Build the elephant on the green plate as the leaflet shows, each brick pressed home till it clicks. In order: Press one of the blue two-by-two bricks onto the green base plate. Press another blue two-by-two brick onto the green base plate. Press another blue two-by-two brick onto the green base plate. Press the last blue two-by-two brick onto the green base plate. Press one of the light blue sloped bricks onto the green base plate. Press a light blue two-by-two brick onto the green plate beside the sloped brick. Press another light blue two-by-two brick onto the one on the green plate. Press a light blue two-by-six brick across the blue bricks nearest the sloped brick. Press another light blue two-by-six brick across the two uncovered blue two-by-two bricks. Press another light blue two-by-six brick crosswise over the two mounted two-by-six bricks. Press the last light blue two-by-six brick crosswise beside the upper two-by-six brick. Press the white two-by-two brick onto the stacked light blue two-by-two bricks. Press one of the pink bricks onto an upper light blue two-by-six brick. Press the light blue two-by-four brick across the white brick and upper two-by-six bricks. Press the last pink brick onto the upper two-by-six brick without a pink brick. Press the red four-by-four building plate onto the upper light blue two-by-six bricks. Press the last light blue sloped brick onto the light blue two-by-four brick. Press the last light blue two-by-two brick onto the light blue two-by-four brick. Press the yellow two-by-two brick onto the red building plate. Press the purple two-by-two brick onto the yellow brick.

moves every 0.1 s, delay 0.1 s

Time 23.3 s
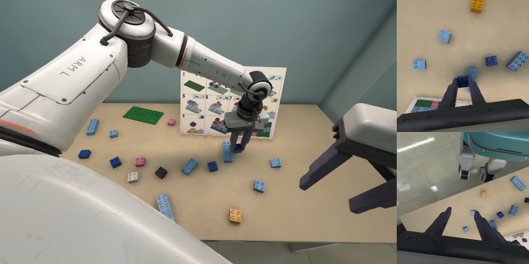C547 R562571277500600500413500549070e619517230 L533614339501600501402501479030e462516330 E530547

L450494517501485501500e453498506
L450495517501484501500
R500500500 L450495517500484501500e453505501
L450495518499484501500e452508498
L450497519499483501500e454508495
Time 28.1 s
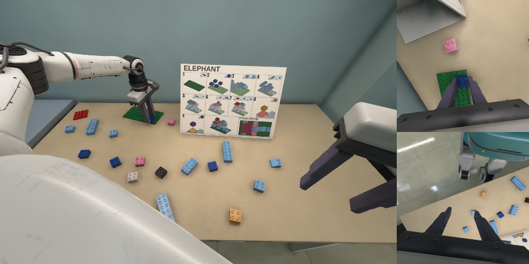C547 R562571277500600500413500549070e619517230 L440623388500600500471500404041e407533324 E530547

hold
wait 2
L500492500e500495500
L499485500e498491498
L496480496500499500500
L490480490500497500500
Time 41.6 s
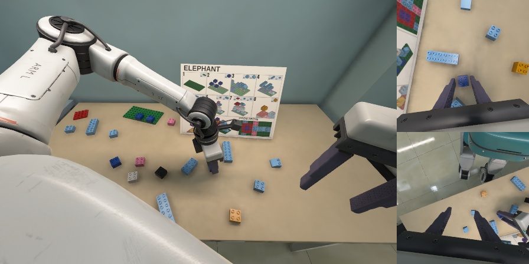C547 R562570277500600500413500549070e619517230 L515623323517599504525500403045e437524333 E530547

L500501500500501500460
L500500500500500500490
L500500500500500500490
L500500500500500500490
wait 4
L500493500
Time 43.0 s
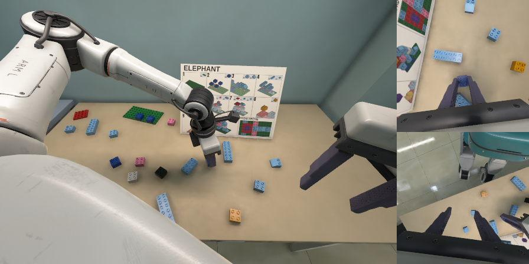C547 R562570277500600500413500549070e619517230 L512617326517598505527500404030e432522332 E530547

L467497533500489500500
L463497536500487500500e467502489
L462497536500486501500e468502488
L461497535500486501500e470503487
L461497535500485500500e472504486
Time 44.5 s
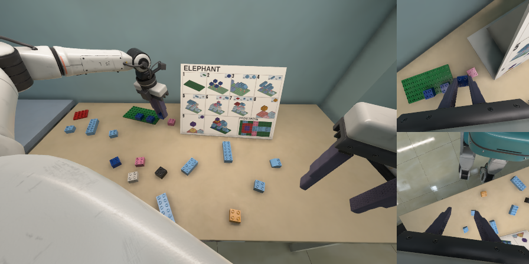C547 R562571277500600500413500549070e619517230 L454613390508599515590499457030e404530322 E530547

L476500536500489500500
L481501529501491501500
L486504521501494501500
L493508512
L497511504501499500500
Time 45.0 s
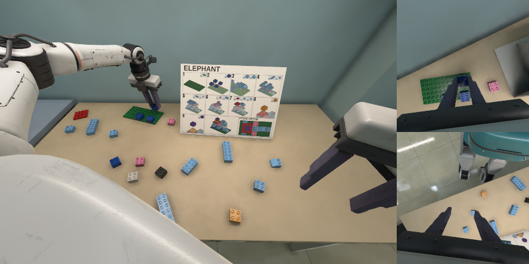C547 R562571277500600500413500549070e619517230 L445615404505599516595499470030e412531326 E530547

L499508500
hold
hold
hold
L501504500
L501507500
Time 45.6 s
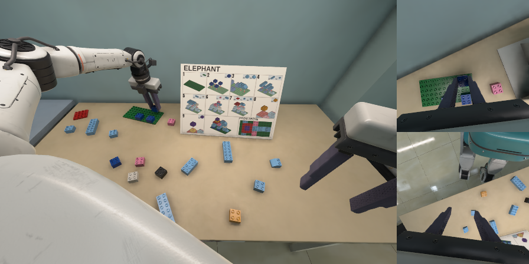C547 R562571277500600500413500549070e619517230 L444617404505598517596500471030e412532326 E530547

L501508500
L501507500
L500505500
L500503500
L499502500
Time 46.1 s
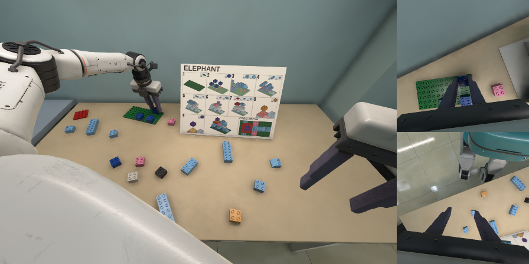C547 R562571277500600500413500549070e619517230 L445620404505598517596500471030e412533326 E530547

L499502500
L500502500
L500502499
L500505499
L500508500
L500510500
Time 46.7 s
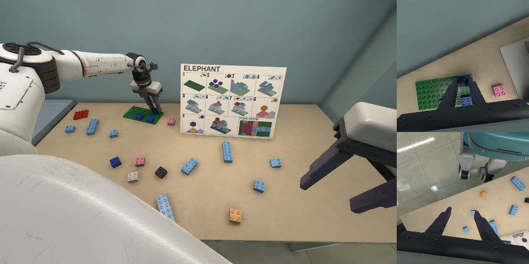C547 R562571277500600500413500549070e619517230 L445621404505598517596500471030e412533326 E530547

L500511500
L500510499
hold
hold
L500505500
L500501500500500500511
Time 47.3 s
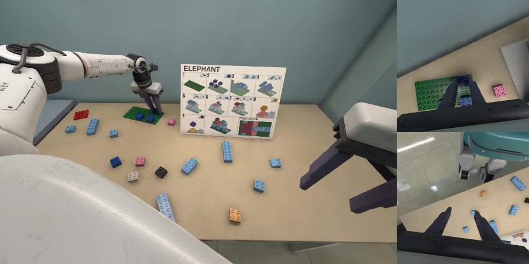C547 R562571277500600500413500549070e619517230 L445622404505598517596500471030e413534327 E530547

L500500500
hold
hold
hold
hold
L500493500
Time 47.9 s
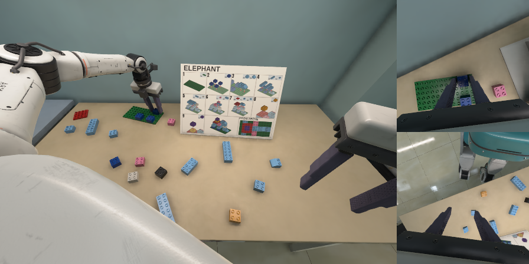C547 R562570277500600500413500549070e619517230 L445622404505598517596500471041e412534326 E530547

L500486499
L498486494500501500500
L495489487500502500500
L491492476500504500500
L489494466501506499500
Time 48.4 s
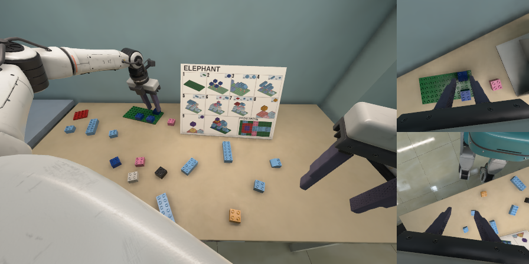C547 R562571277500600500413500549070e619517230 L443616400506598517595500469041e408531324 E530547

L488495459502508499500
L487495455502510499513
L486495454502511498500
L485496454502512498500
L485497453501512498500
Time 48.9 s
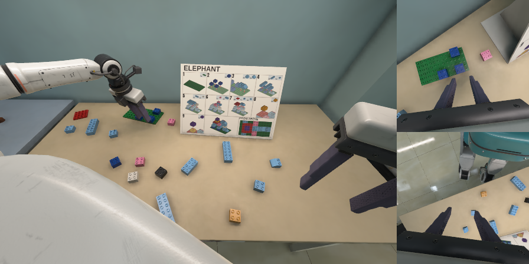C547 R562571277500600500413500549070e619517230 L435613374512597521587500451051e382537301 E530547

L485497453501512499500
L485496454502512498500e478525449
L485496454502512498500e482526446
L485497453502512497500e488524444
L484498453502512498500e493520444
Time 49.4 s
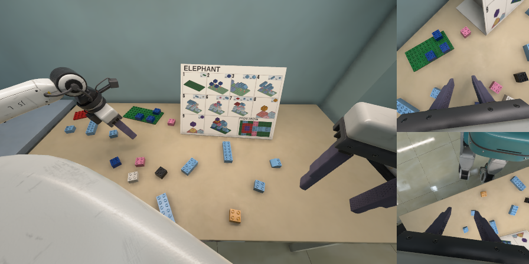C547 R562571277500600500413500549070e619517230 L428611351519596522575500434054e373547278 E530547

L485498456502511498500e497516445
L486498459501510498500e501512450
L489498465500508498500e503507458
L491500472499506499500e504505469
L494505483499504500500
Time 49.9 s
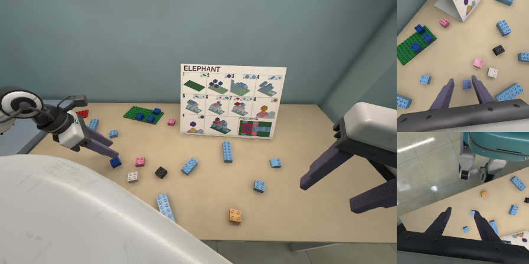C547 R562571277500600500413500549070e619517230 L421609329527594522562500422054e372556249 E530547

L497508493
L499506498
hold
hold
L500511501500500500492
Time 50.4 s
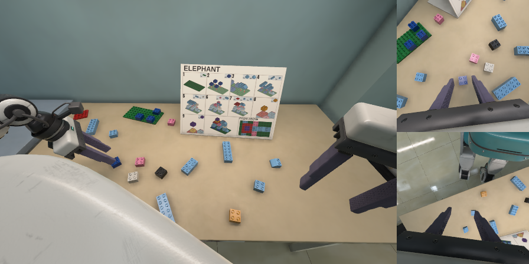C547 R562571277500600500413500549070e619517230 L420612326527594521560500420054e373556243 E530547

L500522502
L500523502e501503501
L500519502e501505501
L500514501e501504500
L500508500
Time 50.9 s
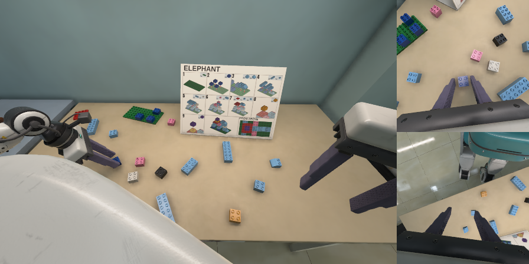C547 R562571277500600500413500549070e619517230 L420621327527594520560500420046e373557244 E530547

L500503500
L500501500500500500460
L500500500500500500460
L500500500500500500460
L500500500500500500468
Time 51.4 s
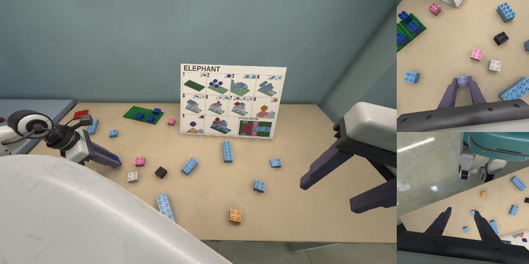C547 R562570277500600500413500549070e619517230 L420623327527594521560500420030e373558244 E530547

hold
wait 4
L500493500
L500486501
L501485506500499500500
L502488513500498500500
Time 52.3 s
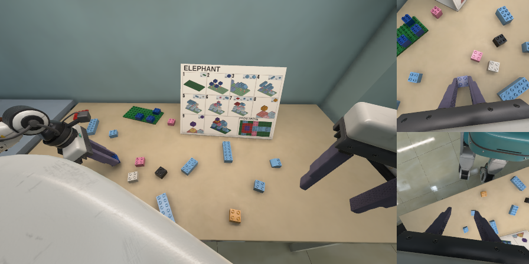C547 R562571277500600500413500549070e619517230 L420619327527594521561500420030e373557244 E530547

L503491525500496500500e497500525
L504493536500493499500e498499536
L505495545500491500500e498494544
L506495550501489500500e500490547
L506494552501488500500e503487547
